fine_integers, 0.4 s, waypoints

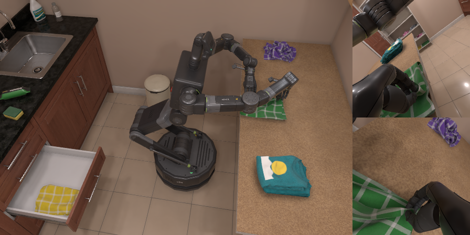R 596 95 860, -1 -24 -97, 7 97 -24, 0, tips 17 43 121, 21 57 124, 4 58 124, -13 55 122, -27 56 109. L 391 89 858, 3 -31 -95, -8 95 -31, 0, tips 15 -45 122, 21 -57 125, 4 -53 123, -12 -52 122, -28 -53 109. Base. Camera 211 -1233 2130, -14 64 -76, 98 18 -3
59587,9537,86019,-1107,-31104,3796,0,1657,4295,12116,2056,5706,12447,380,5805,12383,-1283,5471,12196,-2731,5614,10948,39066,8949,85833,-1359,30885,-4867,0,1511,-4488,12157,2105,-5714,12494,394,-5295,12326,-1221,-5158,12186,-2769,-5328,10931,0,0,0

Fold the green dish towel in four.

59611,9511,86016,-1134,-31118,3786,0,1677,4912,11894,2010,5141,12210,408,5664,12309,-1284,5464,12198,-2735,5702,10950,39000,9091,85726,-1359,30888,-4856,0,1715,-5269,11850,2039,-4835,12173,394,-5296,12326,-1221,-5158,12186,-2769,-5328,10931,-1,-3,-1
